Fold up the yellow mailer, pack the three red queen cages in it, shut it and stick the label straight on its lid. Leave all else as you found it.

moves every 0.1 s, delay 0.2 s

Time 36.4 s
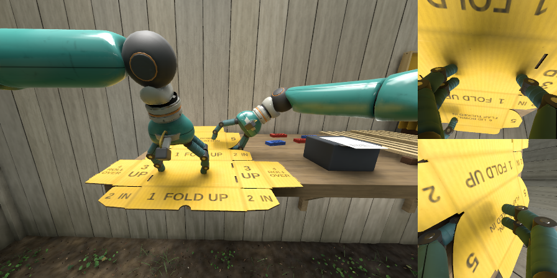C514 R513529370422561517440421511045t500467645i512529647m488529647e586492291 L486534330506589544400505503091t500555645i512446646m488447647e408480295 E503514

R504493490529483502500t500519495i500488497m500488497
R503487488530482500500t500520493i500487496m500487496e520508488
R502484486530482498500t500512496i500492498m500492498
R502484484530482498500t500491504i500507503m500507503 Lt500498502
R503486482530482499500t500486505i500510504m500510504
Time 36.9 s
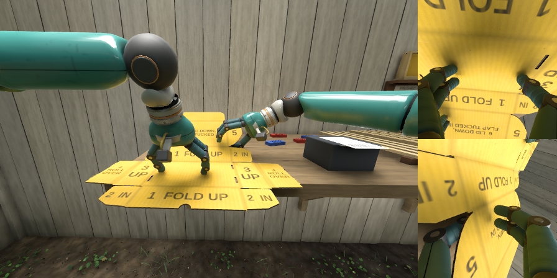C514 R515524364416550520447429454014t500484641i512515643m488515643e596498285 L486534330506589544400505503092t500555645i512446646m488447647e408480295 E503514

R504490481529483499500t500487504
R504493481529483498500t500494502 Li500502502
R503495480530482497500t500499500e512508487 Lt500498501
R504499478530482497500t500502500e513508487
R504504476529482496500t500505499 Lt500497501
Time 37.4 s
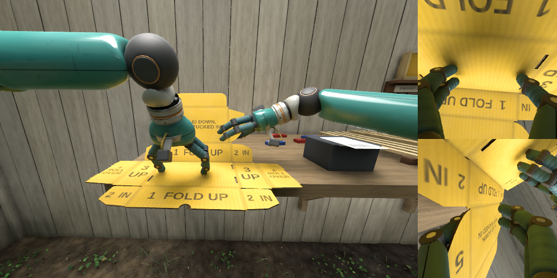C514 R516519353411542517469470410042t500466647i512525647m488525647e603504277 L486534330506589544400505503091t500555646i512447646m488447647e409480295 E503514

R506511474526483492500t500507499
R507517474521485489500t500508498
R505520476512490489500t500509498
R503521479504496489500t500509498
R501515486500499492500t500509498 Lt500496501i500502501
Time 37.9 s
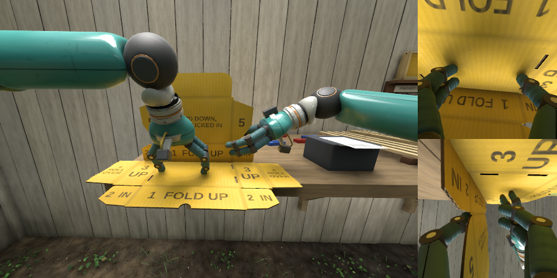C513 R519524339413548511495514401039t500469646i512525647m488525647e610507270 L486534330506589544400505503091t500555646i512447647m488447647e408480295 E503514

R500509494498500495500t500508498
R501502510495501497500
R503497525492501497500t500509498
R509498532489501494500
R515502531488500491500 Li500503501
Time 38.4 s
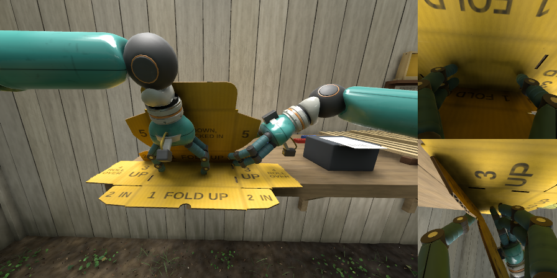C513 R520526339418557509497511401032t500476645i512525647m488525647e609504273 L486534331506589545400505503091t500555646i512446647m488447647e408480295 E503514

R521508523490500490500t500502499 Lt500496501
R525511515492501491500t500500499
R524511508494501493500t500499500e501488505
R518508504497500496500t500498501 Le498503498
R509505503499500498500t500498501
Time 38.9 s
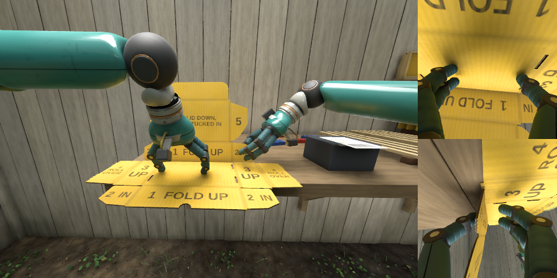C513 R531530349428569498497494400030t500478644i512525647m488525647e603496282 L486534330506589544400505503091t500555646i512446647m488447647e408480295 E503514

R502502502t500497501 Lt500495501
R500501502
Li500504501
Rt500499500
hold
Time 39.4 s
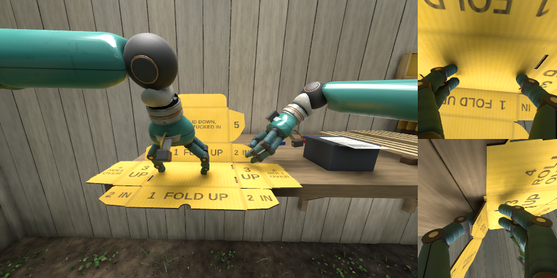C513 R534531349429570498497494400034t500474645i512525647m488525647e604495282 L486534330506589544400505503091t500555645i512446647m488447647e408479295 E503514

R500502503
R500502504
Lt500495501
hold
hold
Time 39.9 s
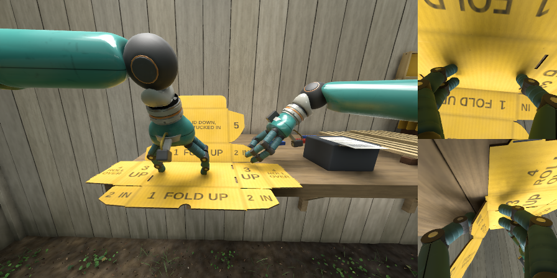C513 R534531350429570498497494400034t500474645i512525647m488525647e603495282 L486534330506589544400505503091t500555645i512446647m488447647e408479295 E503514

R496495488
R491489476 Li500505501
R484487475
R475488481t500501500 Lt500494501
R468492491
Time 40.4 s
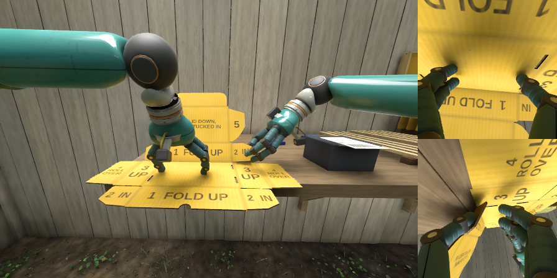C513 R530527341429570498496494400035t500473645i512525647m488525647e608495278 L486534330506589544400505503091t500555645i512447647m488447647e408479295 E503514

R465497500
R467504508
R471509515t500501500
R480510516 Li500506501
R491508512
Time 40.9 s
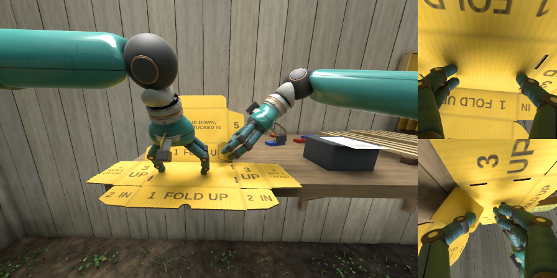C513 R513526341429570498497494400034t500474645i512525647m488525647e599496284 L486534330506589545400505503091t500554645i512446646m488447647e408479295 E503514

R506499499 Lt500494501
R518492488e522494490
R527492487
R532496490501500500500t500496500i500503500m500503500 Lt500496501i500505501m500498500
R538498484509500499500 L499509501i500504501
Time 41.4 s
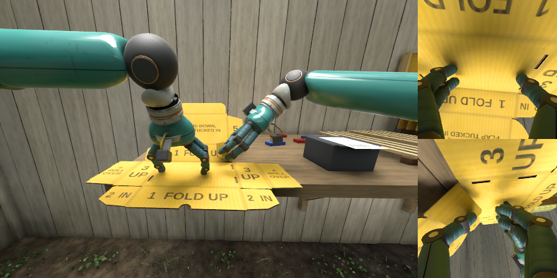C513 R517525339429570498496494400033t500475645i512525647m488525647e603495282 L486534330506589545400505503091t500554645i512446646m488447647e408480295 E503514

R540497474518500499500t500496500i500504500m500504500 L499503501t500497501
R526497463520500499500t500496500i500504500m500504500 L499500501
R505498457518500499500t500496500i500504500m500504500 L500498501497500499500
R488502453515500499500t500495500i500505500m500505500 L499498506483501502500t500499500i500499500
R479507450514499499500 L500499512469502504500t500503500i500496500
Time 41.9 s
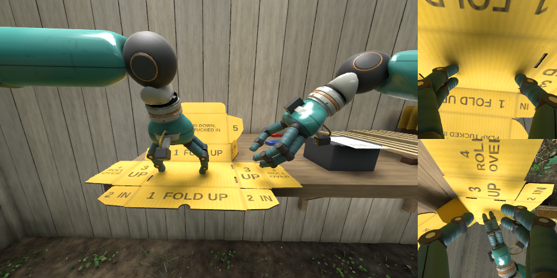C514 R532523324430569519496522403044t500469645i512530647m488530647e625494261 L485533330506591542400505503088t500552646i512449647m488445647e408479295 E503514

R475511457513499500500t500496500i500505500m500505500 L502500510469502504500t500504499i500496499
R472515466512499500500t500497500 L502503505477501503500t500504499
R467523476511499500500 L500511502488500501500
R465529486509500500500i500501500m500501500 L499516501497500500500i500499500
R471530498506500500500 L499514499
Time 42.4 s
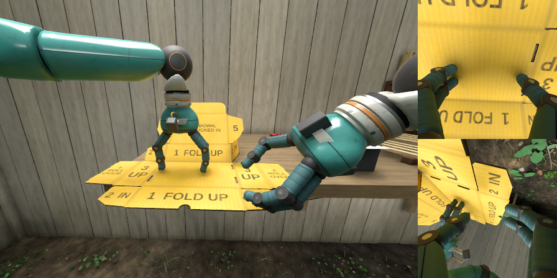C514 R518530304431563534497545411055t500464645i512536647m488536647e626504252 L485535334501600500400501504093t500556645i512446647m488445647e418477299 E503514

R482525509
R492516514
R499506514 Lt500499501m500499500
R501501510
hold
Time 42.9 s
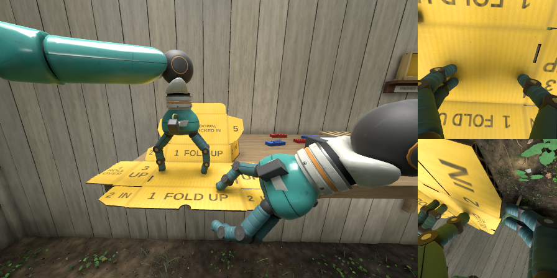C514 R509540306431561538497550413055t500463645i512536647m488536647e618515254 L486535334501600501400501504094t500557645i512446646m488446647e419477300 E503514

Li500499500
Lt500499501
Lm500498500
Lt500498502i500498501
hold
R500500500
hold
Lm500501500
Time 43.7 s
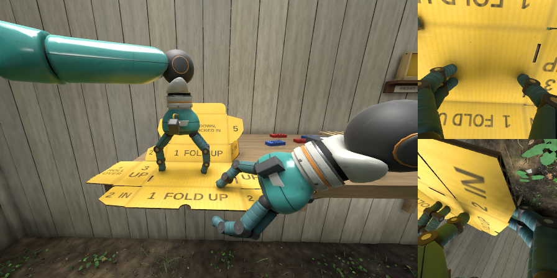C514 R510540307431562538497550413055t500463645i512536647m488536647e618514255 L486535334501600501400501504095t500557646i512446647m488444647e419477300 E503514

Lm500501500
Lt500498500i500497500
R501498506499500500500t500502500i500498500m500498500 L498515500
R502493513498501500500t500507499i500494499m500494499 L498516500
R502486515496501500500t500505500i500495500m500495500 L498517500
R501479510492500501500t500504500i500496500 Lt500497501i500497501
R501474509490500501500t500508499i500494499m500492499
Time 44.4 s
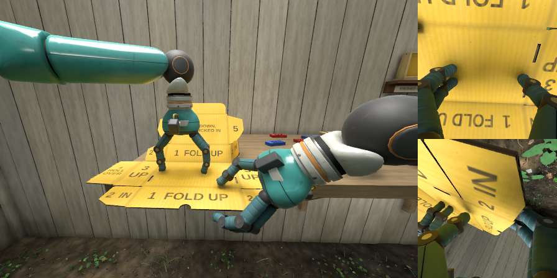C514 R510538310431562537496548412049t500467645i512533646m488534646e618511258 L486535334501600500400501504095t500557645i512446646m488445646e419477300 E503514

R500474513491500501500t500515496i500489497m500484496
R500475518492500501500m500484496 Li500496501
R501476522494500500500t500512496i500490498m500482496
R502483525496500500500t500503499i500494499m500490498
R502494528t500503499i500491498m500491498 Lt500497501
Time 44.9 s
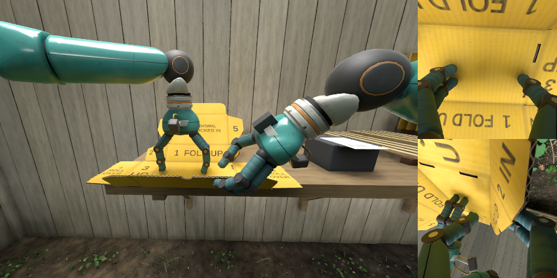C514 R510525316430567527496534406028t500482642i512526645m488527645e616501268 L486535334501600500400501504094t500557645i512445647m488445646e419477300 E503514

R501503526498500500500t500498501i500493498m500498499 Lt500497501
R501507519t500501500i500489497m500497499
R501505504t500496502i500493499m500503501
R500500486502500500500t500492502i500497499m500506501
R499502475503500500500t500487503i500502500m500510502
